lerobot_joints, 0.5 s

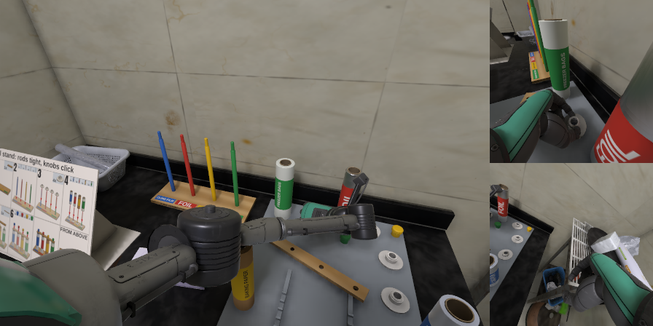R joints 35 101 -14 138 79 -72 56, 394 -302 1101, 0 0 -100, 99 -14 0, 11, tips 14 28 124, 15 65 125, 7 44 74, -10 41 66, -22 39 60. L joints 67 5 -81 48 16 -87 155, 662 123 830, 57 1 -82, 2 -100 0, 10, tips 15 -29 124, 16 -64 125, 6 -43 71, -10 -40 63, -21 -40 57. Torso joints 285. Base. Head 29 28. Camera 117 44 1361, 73 43 -54, 48 -88 -4
{"right_j1.pos": 35.2, "right_j2.pos": 100.9, "right_j3.pos": -13.7, "right_j4.pos": 137.6, "right_j5.pos": 79.0, "right_j6.pos": -72.0, "right_j7.pos": 56.1, "right_grip.pos": 12, "right_thumb_x.pos": 14.4, "right_thumb_y.pos": 28.1, "right_thumb_z.pos": 123.9, "right_index_x.pos": 15.0, "right_index_y.pos": 65.0, "right_index_z.pos": 125.2, "right_middle_x.pos": 6.6, "right_middle_y.pos": 43.7, "right_middle_z.pos": 73.7, "right_ring_x.pos": -9.8, "right_ring_y.pos": 40.6, "right_ring_z.pos": 66.1, "right_little_x.pos": -21.6, "right_little_y.pos": 38.7, "right_little_z.pos": 59.9, "left_j1.pos": 66.6, "left_j2.pos": 4.8, "left_j3.pos": -80.7, "left_j4.pos": 48.1, "left_j5.pos": 15.7, "left_j6.pos": -87.1, "left_j7.pos": 154.9, "left_grip.pos": 10, "left_thumb_x.pos": 15.4, "left_thumb_y.pos": -29.3, "left_thumb_z.pos": 123.6, "left_index_x.pos": 15.6, "left_index_y.pos": -64.3, "left_index_z.pos": 125.0, "left_middle_x.pos": 6.2, "left_middle_y.pos": -43.5, "left_middle_z.pos": 70.9, "left_ring_x.pos": -10.1, "left_ring_y.pos": -40.3, "left_ring_z.pos": 62.7, "left_little_x.pos": -20.9, "left_little_y.pos": -39.7, "left_little_z.pos": 56.6, "t1.pos": 284.9, "forward.pos": 0.0, "left.pos": 0.0, "turn_left.pos": 0.0, "pan.pos": 28.9, "tilt.pos": 28.3}

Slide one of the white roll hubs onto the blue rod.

{"right_j1.pos": 35.1, "right_j2.pos": 100.9, "right_j3.pos": -13.8, "right_j4.pos": 137.6, "right_j5.pos": 78.8, "right_j6.pos": -71.9, "right_j7.pos": 56.1, "right_grip.pos": 12, "right_thumb_x.pos": 13.8, "right_thumb_y.pos": 27.7, "right_thumb_z.pos": 123.9, "right_index_x.pos": 14.9, "right_index_y.pos": 64.9, "right_index_z.pos": 125.9, "right_middle_x.pos": 6.6, "right_middle_y.pos": 44.1, "right_middle_z.pos": 73.2, "right_ring_x.pos": -9.9, "right_ring_y.pos": 40.6, "right_ring_z.pos": 65.4, "right_little_x.pos": -21.4, "right_little_y.pos": 38.6, "right_little_z.pos": 59.9, "left_j1.pos": 74.5, "left_j2.pos": 11.4, "left_j3.pos": -78.2, "left_j4.pos": 63.3, "left_j5.pos": 20.8, "left_j6.pos": -99.2, "left_j7.pos": 150.5, "left_grip.pos": 0, "left_thumb_x.pos": 15.9, "left_thumb_y.pos": -37.4, "left_thumb_z.pos": 122.0, "left_index_x.pos": 16.4, "left_index_y.pos": -57.6, "left_index_z.pos": 123.2, "left_middle_x.pos": 6.3, "left_middle_y.pos": -43.6, "left_middle_z.pos": 65.0, "left_ring_x.pos": -10.0, "left_ring_y.pos": -41.2, "left_ring_z.pos": 57.0, "left_little_x.pos": -21.3, "left_little_y.pos": -41.0, "left_little_z.pos": 52.4, "t1.pos": 285.6, "forward.pos": -0.1, "left.pos": 0.1, "turn_left.pos": 0.0, "pan.pos": 28.9, "tilt.pos": 28.3}
